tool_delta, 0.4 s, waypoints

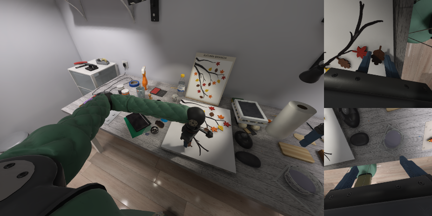R 558 358 199, 0 100 0, 93 0 -36, 110. L 143 565 353, -1 100 0, -67 0 -74, 35. Base. Head 21 41. Camera 1398, 0 66 75, 100 0 0

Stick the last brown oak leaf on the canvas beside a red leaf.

R500500500 L550494510500500489490 B500500500
